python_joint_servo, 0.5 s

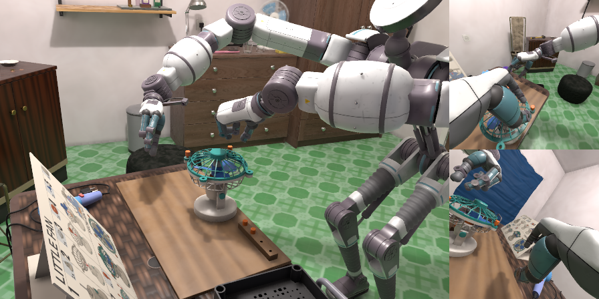R joints 146 40 -139 76 35 36 66, 934 -175 872, 28 50 -82, 41 71 57, 38, tips 21 18 153, 21 98 154, 9 54 93. L joints 138 44 -102 102 117 -40 20, 743 -5 948, -32 -42 -85, -79 61 0, 10, tips 22 -37 153, 24 -80 155, 9 -55 81. Torso joints 281. Base. Camera 1246 836 1338, -45 -80 -40, -88 47 5
right.servo_j([2.543, 0.692, -2.424, 1.323, 0.614, 0.631, 1.149])
right.gripper.move(0.038)
right.move_thumb(0.021, 0.018, 0.153)
right.move_index(0.021, 0.098, 0.154)
right.move_middle(0.009, 0.054, 0.093)
left.servo_j([2.413, 0.772, -1.777, 1.773, 2.037, -0.704, 0.355])
left.gripper.move(0.010)
left.move_thumb(0.022, -0.037, 0.153)
left.move_index(0.024, -0.080, 0.155)
left.move_middle(0.009, -0.055, 0.081)
torso.move(0.281)
base.move(0.000, 0.000, 0.000)

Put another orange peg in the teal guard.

right.servo_j([2.554, 0.695, -2.426, 1.330, 0.612, 0.628, 1.153])
right.move_middle(0.009, 0.055, 0.093)
left.servo_j([2.480, 0.979, -1.936, 1.861, 1.827, -0.581, 0.594])
left.gripper.move(0.013)
left.move_thumb(0.022, -0.034, 0.154)
left.move_index(0.023, -0.082, 0.155)
left.move_middle(0.009, -0.052, 0.091)
torso.move(0.277)
